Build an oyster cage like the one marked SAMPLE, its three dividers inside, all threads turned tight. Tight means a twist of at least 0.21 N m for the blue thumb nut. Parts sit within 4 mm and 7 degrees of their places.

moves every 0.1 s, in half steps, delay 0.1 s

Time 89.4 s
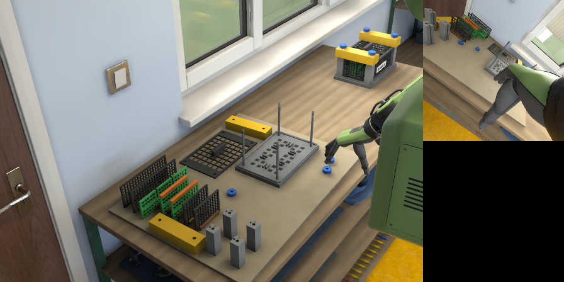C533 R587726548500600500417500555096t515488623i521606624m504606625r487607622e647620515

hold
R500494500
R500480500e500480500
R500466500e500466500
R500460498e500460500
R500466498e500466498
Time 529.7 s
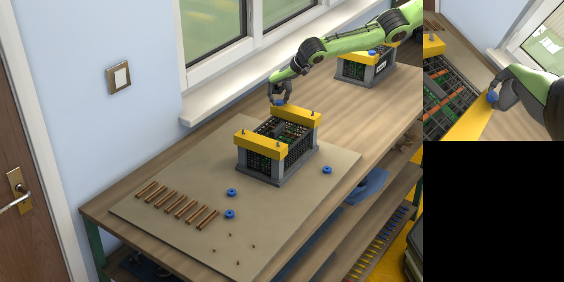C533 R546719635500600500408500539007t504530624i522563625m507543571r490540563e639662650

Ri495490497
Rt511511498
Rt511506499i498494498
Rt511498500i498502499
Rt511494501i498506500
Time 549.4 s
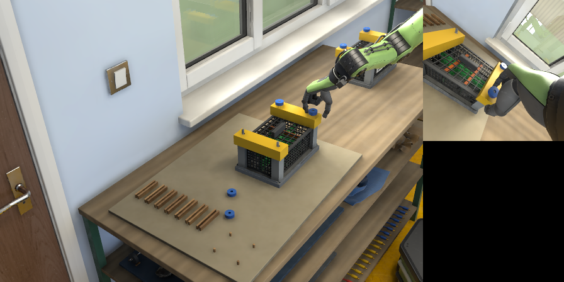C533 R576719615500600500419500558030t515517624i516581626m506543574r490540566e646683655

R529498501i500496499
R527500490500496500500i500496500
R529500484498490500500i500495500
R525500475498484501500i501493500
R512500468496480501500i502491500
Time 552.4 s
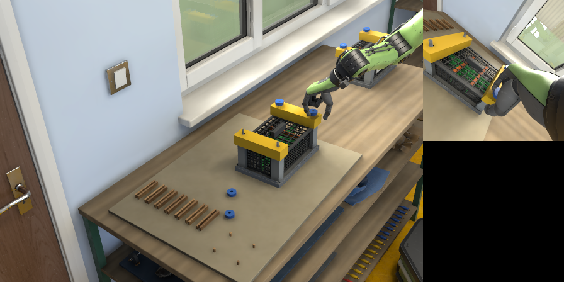C533 R574719612500600499416500554028t515517624i517577625m506543574r490540566e646683653

R493500527502514499500i498503500
R488498516i499500500
Ri500498500
hold
hold
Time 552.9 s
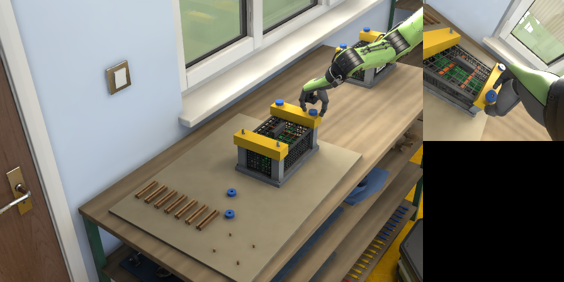C533 R572719616500600500420500559028t515517624i515577625m506543574r490540566e645682653

Ri500499500
hold
hold
hold
hold
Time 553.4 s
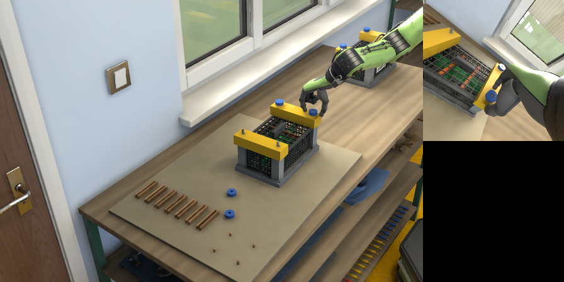C533 R572719616500600500420500559028t515517624i515577625m506543574r490540566e645682654

R500500500
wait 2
R503498497
R509496496
R520498503500504500500
R533500510502506500500
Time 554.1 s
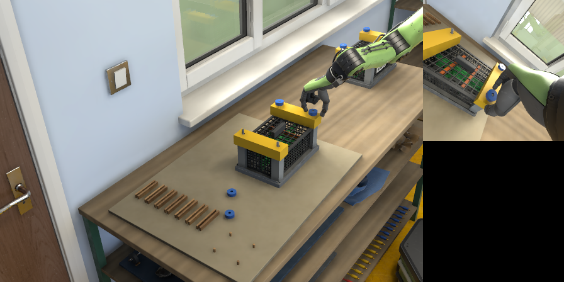C533 R574718615500600500420500560028t515517624i515577625m506543574r490540566e645682654

R539500508
R542500498500498500500
R541500483498490500500
R536500472496482501500
R519500463496476501500
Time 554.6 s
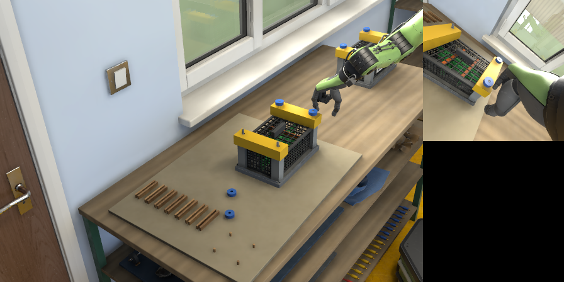C533 R584718614499600499417500556028t515517624i515577625m506543574r490540566e650685658

R499500461498474501500
R478500464498480500500
R465502475498490500500
R460502494500502500500
R464500514502510500500
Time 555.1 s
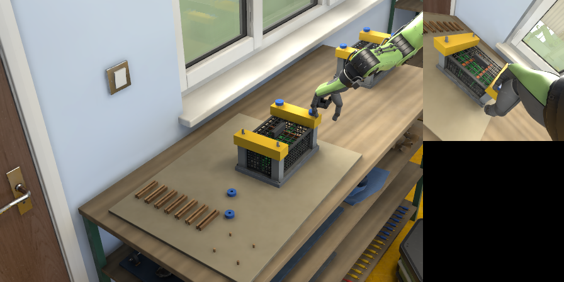C533 R579719607500600498411501545028t515517624i515576625m506543574r490540566e649685653

R472498524502514500500
R479498528502516500500
R491500531502516500500i499503500
R502500533502516499500
R516500529502514499500
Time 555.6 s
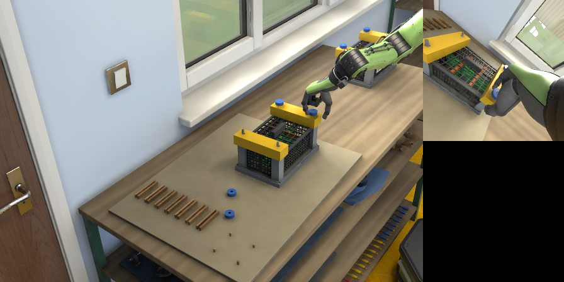C533 R574719613500600499417500555029t515517624i516578625m506543574r490540566e646683653

R526500519502510499500
R531500508i499498500
R532500497500498500500i500497500
R532500487498492501500i500495500
R528500480498488501500i501495500
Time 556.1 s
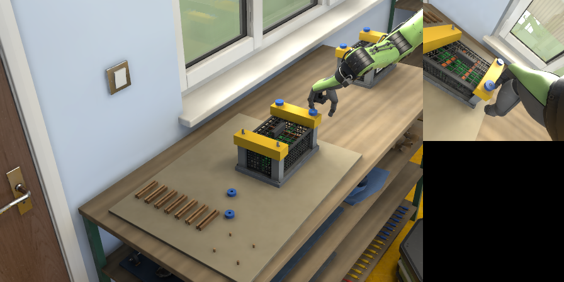C533 R581719615500600500418500557030t515517624i513581625m506543574r490540566e649684657

R515498471498482501500i502493500
R500498465498480501500i502493500
R481500467498484501500i502495500
R467504475498490500500
R463504491500498500500i501502500
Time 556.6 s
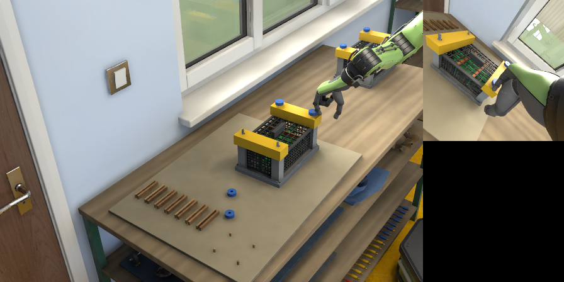C533 R581718608499600498411500546025t515517624i515570625m506543574r490540566e649685655

R466502504500504500500i501505500
R471500516500510500500i500507501
R478500523502514499500i499508501
R489500528502516499500i498508501
R498502533504516499500i498508500
